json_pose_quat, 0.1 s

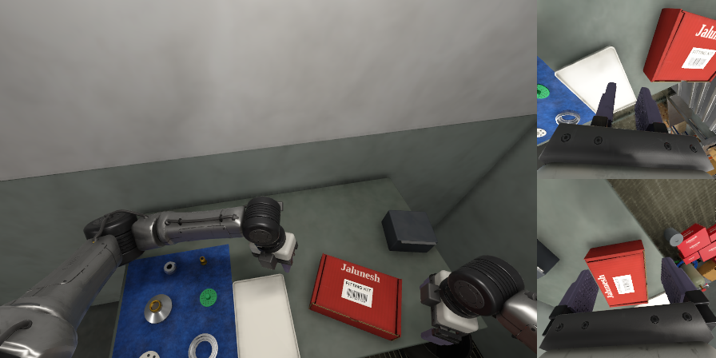R 543 -145 173, 0 0 -100, -95 -30 0, 90. L 443 179 158, 8 -25 -97, 28 -92 26, 30. Base. Camera 222 47 767, 52 40 -76, 61 -79 0
{"right": {"position": [0.543, -0.145, 0.173], "rotation": [0.002, 0.806, -0.592, 0.000], "gripper": 0.090}, "left": {"position": [0.443, 0.179, 0.158], "rotation": [0.128, 0.981, 0.146, 0.022], "gripper": 0.030}, "base": [0.000, 0.000, 0.000]}

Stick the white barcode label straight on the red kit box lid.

{"done": true}
